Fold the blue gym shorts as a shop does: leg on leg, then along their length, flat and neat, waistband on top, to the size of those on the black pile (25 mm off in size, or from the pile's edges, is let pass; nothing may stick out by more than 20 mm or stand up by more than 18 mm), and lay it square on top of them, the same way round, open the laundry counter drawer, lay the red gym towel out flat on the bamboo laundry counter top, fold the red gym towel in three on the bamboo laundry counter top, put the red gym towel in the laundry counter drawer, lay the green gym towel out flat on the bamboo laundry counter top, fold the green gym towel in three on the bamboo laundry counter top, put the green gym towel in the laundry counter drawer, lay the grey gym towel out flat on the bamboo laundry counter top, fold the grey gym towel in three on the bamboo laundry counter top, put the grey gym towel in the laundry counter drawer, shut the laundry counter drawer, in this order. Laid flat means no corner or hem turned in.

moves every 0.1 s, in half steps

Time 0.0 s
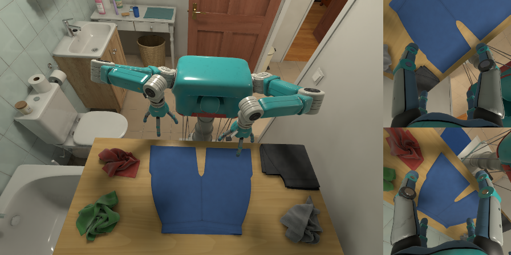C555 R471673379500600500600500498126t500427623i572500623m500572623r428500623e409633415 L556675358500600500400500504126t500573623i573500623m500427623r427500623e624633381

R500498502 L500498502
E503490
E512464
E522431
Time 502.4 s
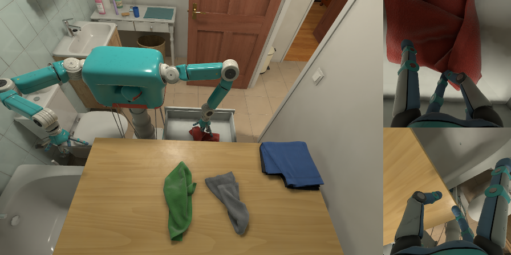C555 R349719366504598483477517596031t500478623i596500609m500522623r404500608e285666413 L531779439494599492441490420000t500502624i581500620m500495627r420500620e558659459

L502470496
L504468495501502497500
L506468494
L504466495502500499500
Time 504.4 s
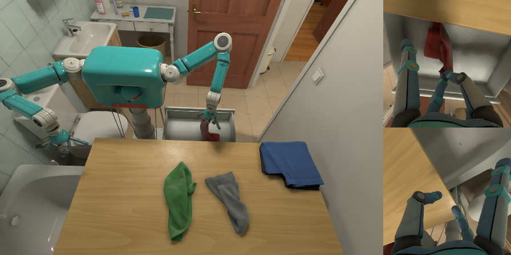C555 R349719366504598483477517596031t500478623i596500609m500522623r404500608e285665413 L536737428499600498440498420000t500502624i581500620m500495627r420500620e547638484

L503454486503500498500e495502515
L502454487
L502454487
L503454489
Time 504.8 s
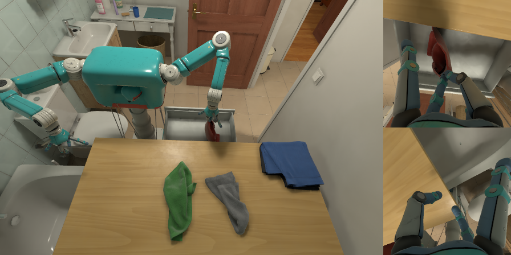C555 R349719366504598483477517596031t500478623i596500609m500522623r404500608e285666413 L537728425500600500440500420000t500502624i581500620m500495627r420500620e545638487

L501454490
L501454490
L501456490
L502456492
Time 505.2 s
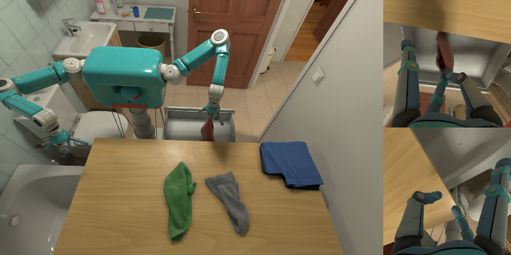C555 R349719366504598483477517596031t500478623i596500609m500522623r404500608e285666413 L537718422500600500440500420000t500502624i581500620m500495627r420500620e544637489

L502456492
L502458492
L500458493e502506503
L500460493e504508502
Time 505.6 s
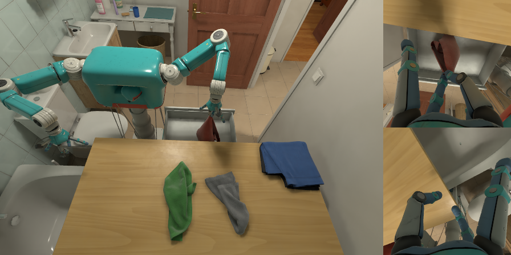C555 R349719366504598483477517596031t500478623i596500609m500522623r404500608e285666413 L537709420500600500440500420000t500502624i581500620m500495627r420500620e544638491

L500462493
L500462493
L500462493
L501464494
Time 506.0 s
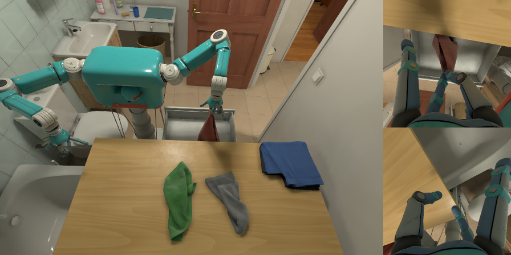C555 R349719366504598483477517596031t500478623i596500609m500522623r404500608e285666413 L538702419500600500440500420000t500502624i581500620m500495627r420500620e544638491

L500466496
L500468496
L500472496
L501474497
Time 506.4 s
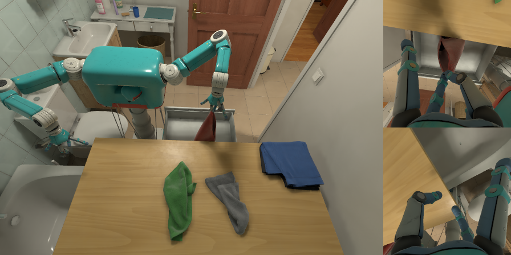C555 R349719366504598483477517596031t500478623i596500609m500522623r404500608e285666413 L538695417500600500440500420000t500502624i581500620m500495627r420500620e545638490

L499482498
hold
hold
hold
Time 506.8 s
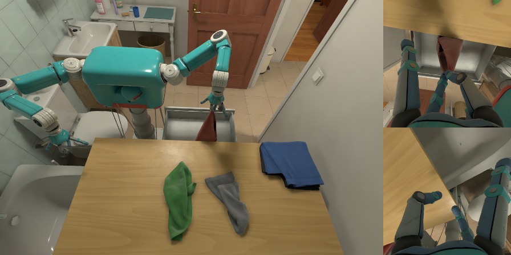C555 R349719366504598483477517596031t500478623i596500609m500522623r404500608e285666413 L537694417500600500440500420000t500502624i581500620m500495627r420500620e545638490

L501498502
hold
hold
hold
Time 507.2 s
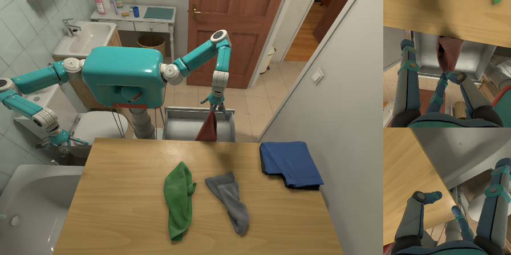C555 R349719366504598483477517596031t500478623i596500609m500522623r404500608e285666413 L538694417500600500440500420000t500502624i581500620m500495627r420500620e545638490

hold
hold
hold
hold
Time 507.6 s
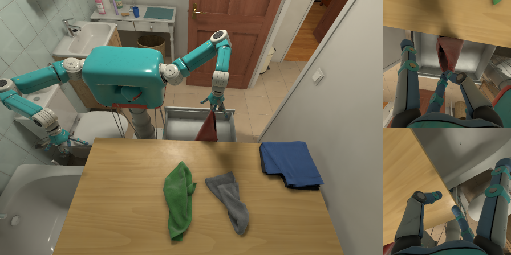C555 R349719366504598483477517596031t500478623i596500609m500522623r404500608e285666413 L538694417500600500440500420000t500502624i581500620m500495627r420500620e545638490

hold
hold
hold
hold
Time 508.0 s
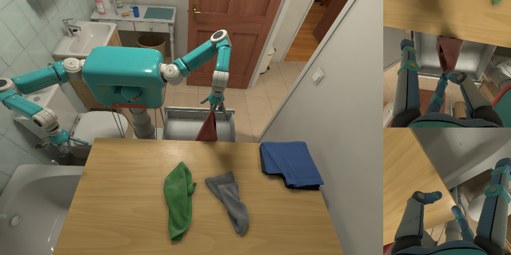C555 R349719366504598483477517596031t500478623i596500609m500522623r404500608e285666413 L538694417500600500440500420000t500502624i581500620m500495627r419500620e545638490

hold
hold
hold
hold
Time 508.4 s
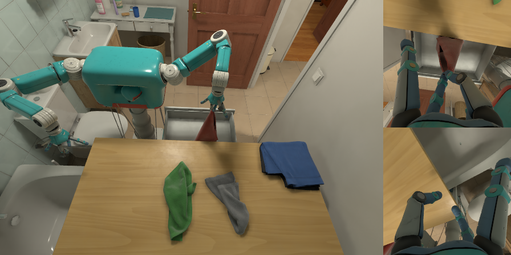C555 R349719366504598483477517596031t500478623i596500609m500522623r404500608e285666413 L538694417500600500440500420000t500502624i581500620m500495627r419500620e545638490

hold
hold
hold
hold
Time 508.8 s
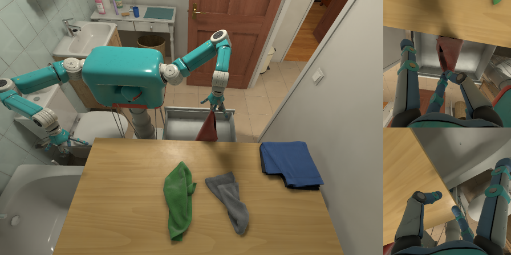C555 R349719366504598483477517596031t500478623i596500609m500522623r404500608e285666413 L538694417500600500440500420000t500502624i581500620m500495627r419500620e545638490

hold
hold
hold
hold
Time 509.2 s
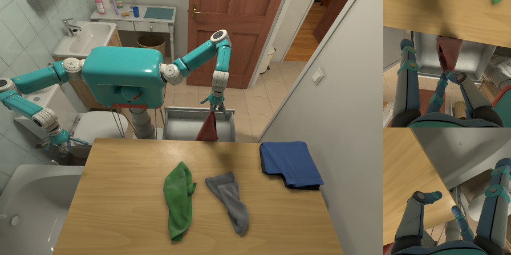C555 R349719366504598483477517596031t500478623i596500609m500522623r404500608e285666413 L538694417500600500440500420000t500502624i581500620m500495627r419500620e545638490

hold
hold
hold
hold
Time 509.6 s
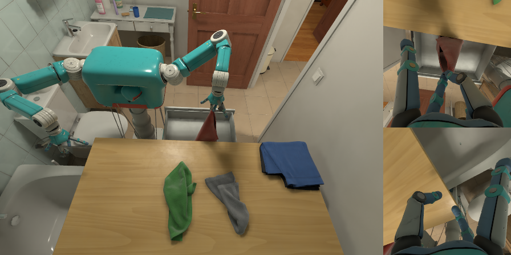C555 R349719366504598483477517596031t500478623i596500609m500522623r404500608e285666413 L538694417500600500440500420000t500502624i581500620m500495627r419500620e545638490

hold
hold
hold
hold
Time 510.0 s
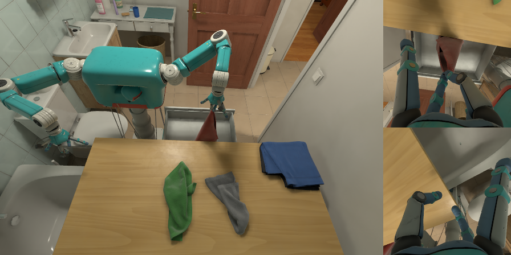C555 R349719366504598483477517596031t500478623i596500609m500522623r404500608e285666413 L538694417500600500440500420000t500502624i581500620m500495627r419500620e545638490

hold
hold
hold
hold
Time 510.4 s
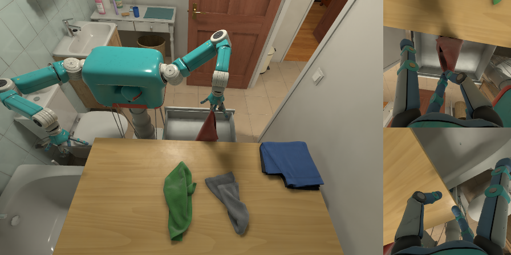C555 R349719366504598483477517596031t500478623i596500609m500522623r404500608e285666413 L538694417500600500440500420000t500502624i582500620m500495627r419500620e545638490

L500480496498498501500
L500464488497496502500
L499456487496496505500
L498454485494496506500
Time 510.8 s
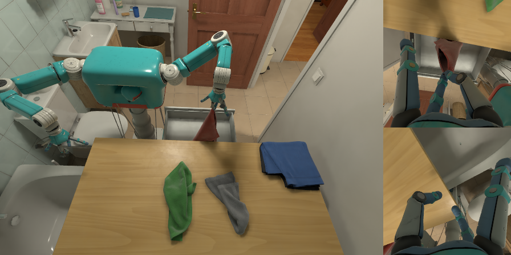C555 R349719366504598483477517596031t500478623i596500609m500522623r404500608e285666413 L537687414498600497442496419000t500502623i582500620m500495627r419500620e545638489

L498452485493494504500
L495452484495494503500
L494456483495494503500e510508482
L496458482494494506500e512510481
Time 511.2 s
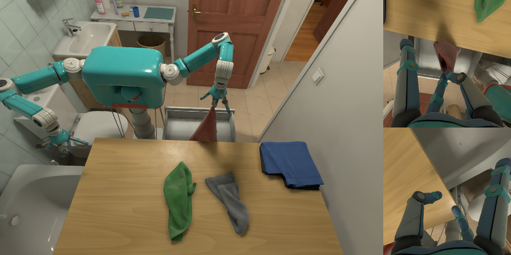C555 R349719366504598483477517596031t500478623i596500609m500522623r404500608e285666413 L536677410495600492446491416000t500502623i582500620m500495627r419500620e547639486

L495460480493494507500
L494466478493496504500
L489472479495498503500
L485474476495498503500
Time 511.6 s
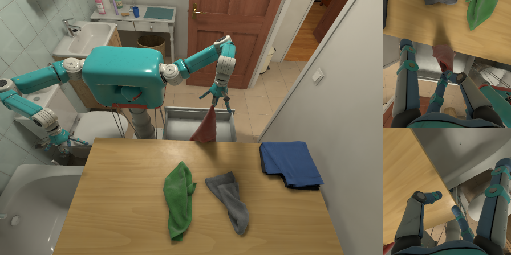C555 R349719366504598483477517596031t500478623i596500609m500522623r404500608e284666413 L534671405492599488448485416000t500502623i582500619m500495627r419500620e549640481

L476476472493500504500
L467478473493500504500
L457478472493500504500
L452478471495500503500
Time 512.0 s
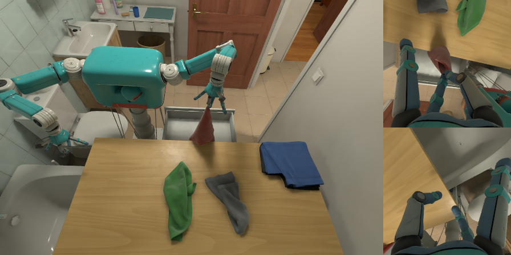C555 R349719366504598483477517596031t500478623i596500609m500522623r404500608e284666413 L526666399489598483449480416000t500502623i582500619m500495627r419500620e551641473

L446478470495500503500
L441480468493500504500
L438482468493500504500
L434484470493500504500
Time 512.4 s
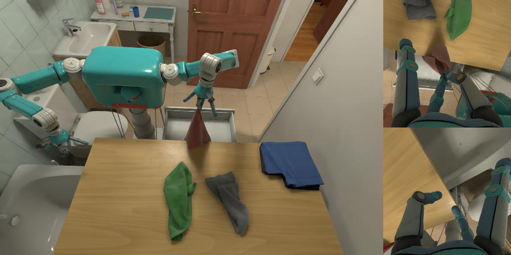C555 R349719366504598483477517596031t500478623i596500609m500522623r404500608e285666413 L513662391487597479450475417000t500502623i582500619m500495627r418500620e553645459

L433488468493500504500
L433490468493500504500
L436492472493500504500
L438494472496500505500e485504437
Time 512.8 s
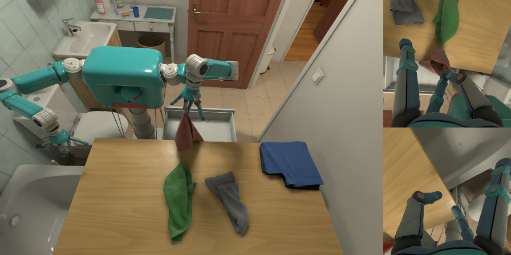C555 R349719366504598483477517596031t500478623i596500609m500522623r404500608e285666413 L499661384484595474450470419000t500502623i582500619m500495627r418500620e552648442

L441496473496502505500
L442496475
L440498476497504502500
L442498475497504502500
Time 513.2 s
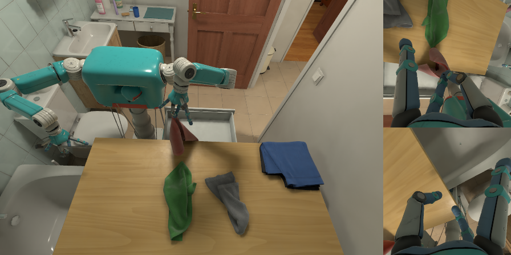C555 R349719366504598483477517596031t500478623i596500609m500522623r404500608e285666413 L486661378482594473449467420000t500502623i583500619m500495627r418500619e547649429

L441498477497502502500
L441496480495502503500
L440496478495504503500
L441498477
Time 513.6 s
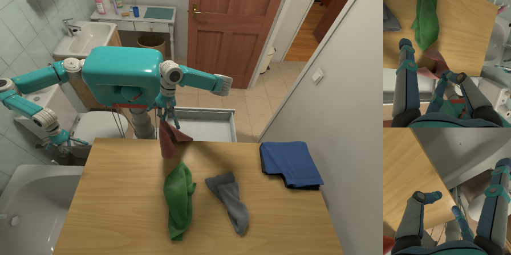C555 R349719366504598483477517596031t500478623i596500609m500522623r404500608e285666413 L472661373480593470448464422000t500502623i583500619m500495627r418500619e540649417

L441498477497502502500
L442498479497504502500
L444496481497504502500
L444496481497502502500
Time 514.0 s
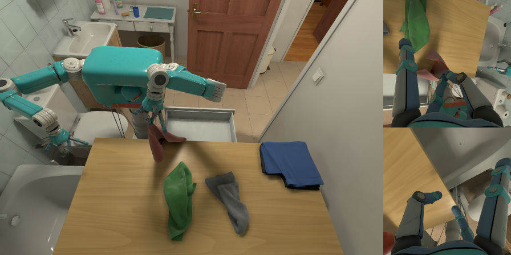C555 R349719366504598483477517596031t500478623i596500609m500522623r404500608e285666413 L460661368478593469447462424000t500502623i583500619m500495627r418500619e531648407

L445496480497502502500
L447498479497502502500
L449498478497504502500
L450496479497504502500
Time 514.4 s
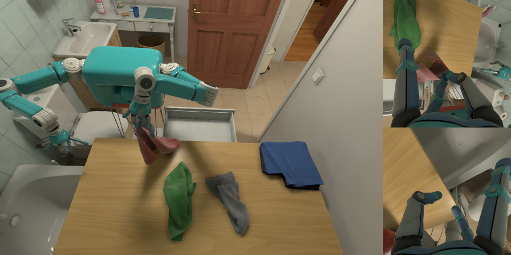C555 R349719366504598483477517596031t500478623i596500609m500522623r404500608e285666413 L448661363476592468446460426000t500502623i583500619m500495627r418500619e522647400

L452496480497504502500
L454496479497504502500
L456498478497504502500
L457498480498506501500
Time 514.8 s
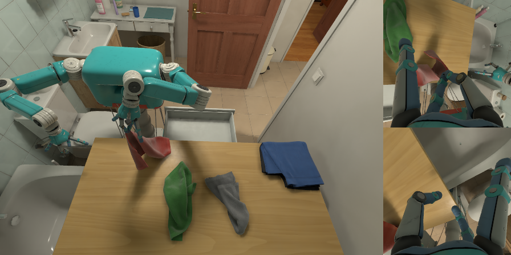C555 R349719366504598483477517596031t500478623i596500609m500522623r404500608e285666413 L438661358474591467444458429000t500502623i583500619m500495627r418500619e513647396

L458496481499506503500
L461496482497504502500
L463498483497504502500
L466496483
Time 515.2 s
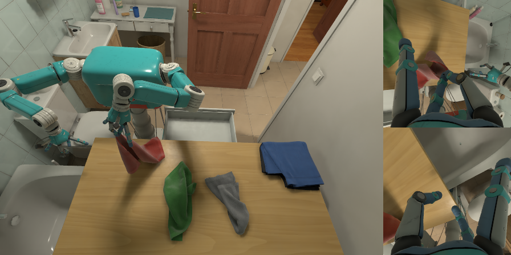C555 R349719366504598483477517596031t500478623i596500609m500522623r404500608e285666413 L429661353472590467442457431000t500502623i583500619m500495627r417500619e505647392

L469496484498504501500
L470496486
L481498493
hold
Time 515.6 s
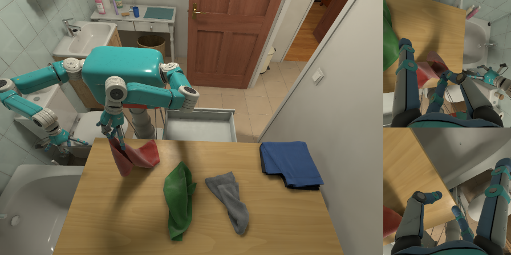C555 R349719366504598483477517596031t500478623i596500609m500522623r404500608e285666413 L424661350471590467441456432000t500502623i583500619m500495627r417500619e500646391

hold
hold
hold
hold
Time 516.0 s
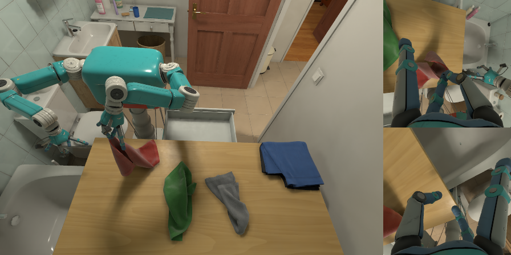C555 R349719366504598483477517596031t500478623i596500609m500522623r404500608e285666413 L424661350471590467441456432000t500502623i583500619m500495627r417500619e500646391

hold
L500496504
hold
L501496502500502500500
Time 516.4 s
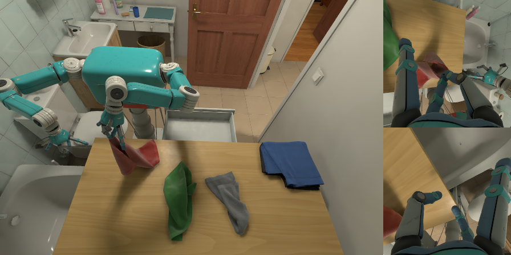C555 R349719366504598483477517596031t500478623i596500609m500522623r404500608e285666413 L424661351471590467441456432000t500502623i583500619m500495627r417500619e500646391

L501496502
hold
L499496503
E495497
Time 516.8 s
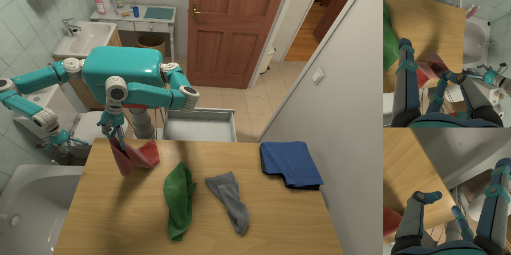C555 R349719366504598483477517596031t500478623i596500609m500522623r404500608e285666413 L424661351471590467440456433000t500502623i583500619m500495627r417500619e500646391

E476487
E445471
E411453
E384438
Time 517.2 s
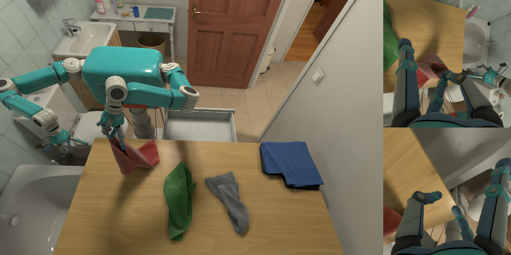C555 R349719366504598483477517596031t500478623i596500609m500522623r404500608e285666413 L424661351471590467440456433000t500502623i583500619m500495627r417500619e500646391

E368430
E367430
E381438
E409452
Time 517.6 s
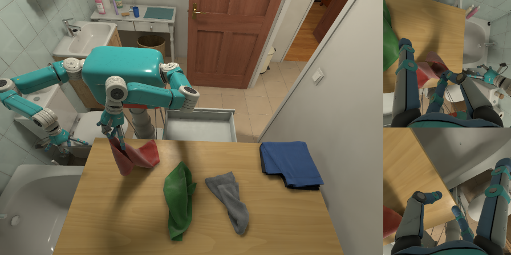C555 R349719366504598483477517596031t500478623i596500609m500522623r404500608e285666413 L424661351471590467440456433000t500502623i583500619m500495627r417500619e500646391

E445471
hold
hold
hold
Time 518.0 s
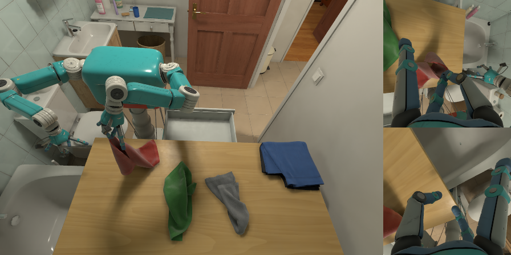C555 R349719366504598483477517596031t500478623i596500609m500522623r404500608e285666413 L424661351471590467440456433000t500502623i583500619m500495627r417500619e500646391

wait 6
E500502
E500518
E500544
E500566
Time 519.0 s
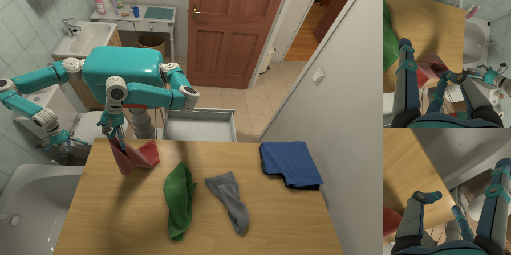C555 R349719366504598483477517596031t500478623i596500609m500522623r404500608e285666413 L424661351471590467440456433000t500502623i583500619m500495627r417500619e500646391

E500571
E500553
hold
hold
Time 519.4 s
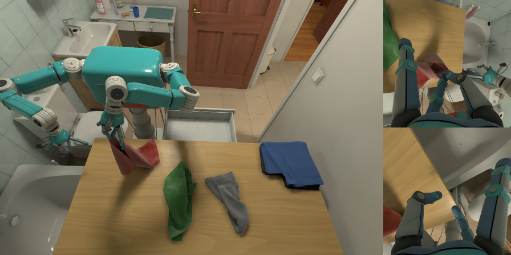C555 R349719366504598483477517596031t500478623i596500609m500522623r404500608e285666413 L424661351471590467440456433000t500502623i583500619m500495627r417500619e500646391

hold
hold
hold
hold
L502494502498506498500
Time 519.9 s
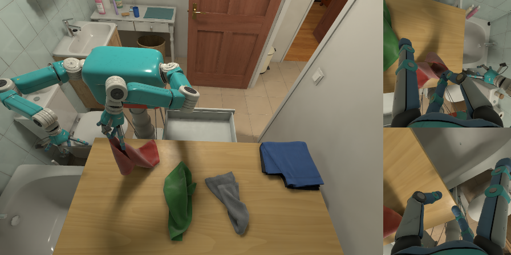C555 R349719366504598483477517596031t500478623i596500609m500522623r404500608e285666413 L424661351471590467440456433000t500502623i583500619m500495627r417500619e500646391

L502492502496512496500
L502492502494514496500
L502492502492516495500
L504490502492518493500
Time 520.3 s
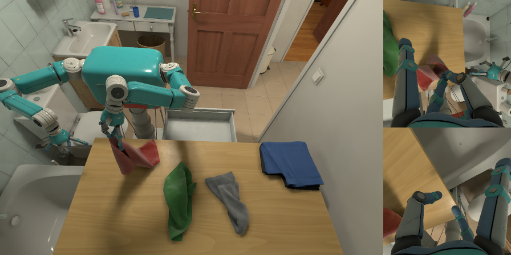C555 R349719366504598483477517596031t500478623i596500609m500522623r404500608e285666413 L425659350470590467431456442000t500502623i583500619m500495627r417500619e500646391

L504490502492518493500
L502490502492518493500
L502490502492518493500
L504488502492520493500
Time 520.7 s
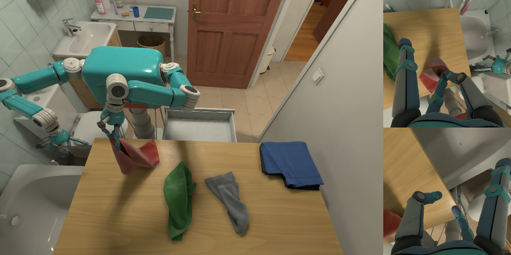C555 R349719366504598483477517596031t500478623i596500609m500522623r404500608e285666413 L425658350470589466422457455000t500502623i583500619m500495627r417500619e500645391

L504488502493520491500
L504490502493520491500
L502490500492522493500
L504488500492522493500
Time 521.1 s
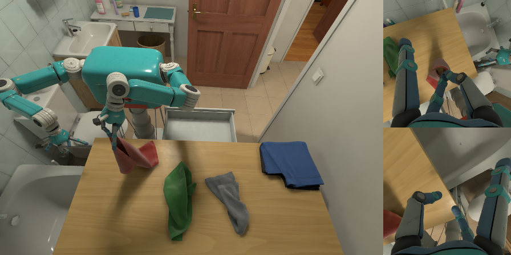C555 R349719366504598483477517596031t500478623i596500609m500522623r404500608e285666413 L426656350470589466413459471000t500502623i583500619m500495627r417500619e501645391

L506488500491522491500
L504486502491524491500
L504488502491524491500
L504488502491524491500
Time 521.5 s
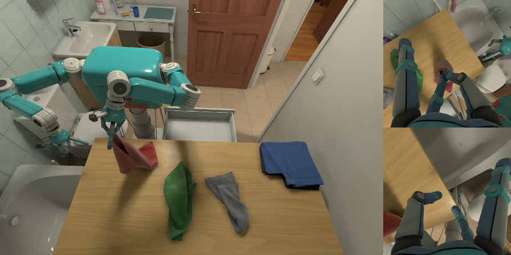C555 R349719366504598483477517596031t500478623i596500609m500522623r404500608e285666413 L427654350469589465407464490000t500502623i583500619m500495627r417500619e501644392

L504488500491524491500
L504486500491524491500
L506486500489524489500
L506488500489524489500
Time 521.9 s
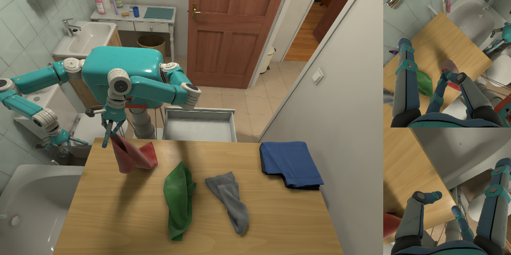C555 R349719366504598483477517596031t500478623i596500609m500522623r404500608e285666413 L428652349469588464405471510000t500502623i583500619m500495627r417500619e501643392

L506488500489524487500
L506486500489524487500
L506486500489524489500
L506486500487524489500
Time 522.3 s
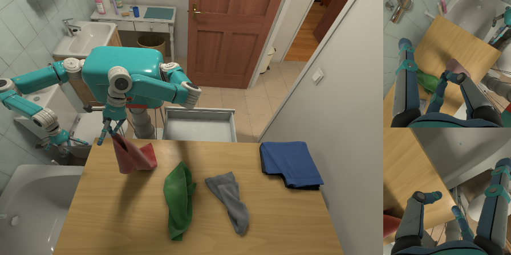C555 R349719366504598483477517596031t500478623i596500609m500522623r404500608e285666413 L429650349470588462406481529000t500502623i583500619m500495627r417500619e501642393

L506486500487524487500
L504484500489524487500
L504486500489524487500
L506486500489526489500
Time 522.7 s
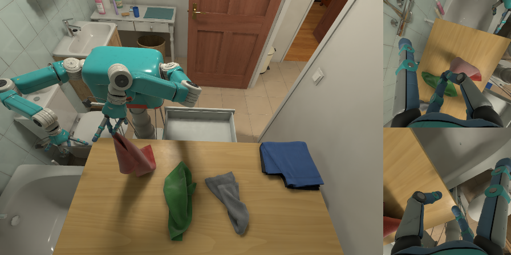C555 R349719366504598483477517596031t500478623i596500609m500522623r404500608e285666413 L430647348471587459412493548000t500502623i583500619m500495627r417500619e501641393

L508486499489526489500
L506486498489524487500
L504486500487524487500
L504486500487524489500
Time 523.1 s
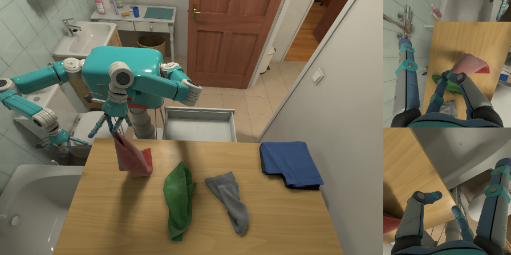C555 R349719366504598483477517596031t500478623i596500609m500522623r404500608e285666413 L431645348471586457423506564000t500502623i583500619m500495627r417500619e502640394

L506484500489524489500
L506484500489524487500
L504486500487522487500
L502486500487522487500
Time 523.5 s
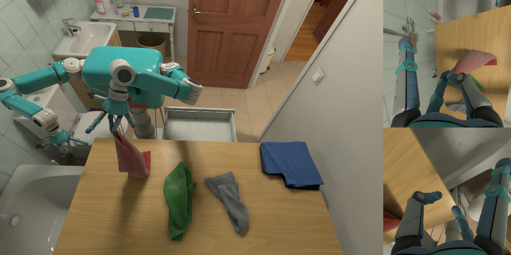C555 R349719366504598483477517596031t500478623i596500609m500522623r404500608e285666413 L432642347471584454437519575000t500502623i583500619m500495627r417500619e503639394

L504486500489522485500
L504488500489522485500
L502488500487520487500
L502488500487520487500
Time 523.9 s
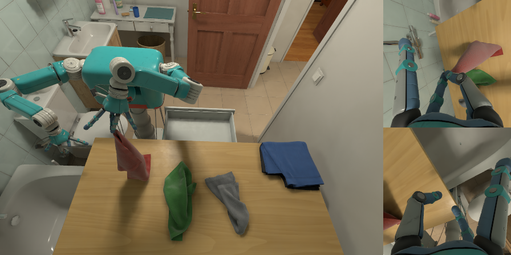C555 R349719366504598483477517596031t500478623i596500609m500522623r404500608e285666413 L433640346472583451452532582000t500502623i583500619m500495627r417500619e503638395

L502486500489520487500
L502486500489520487500
L502488500489520487500
L504488500489520487500
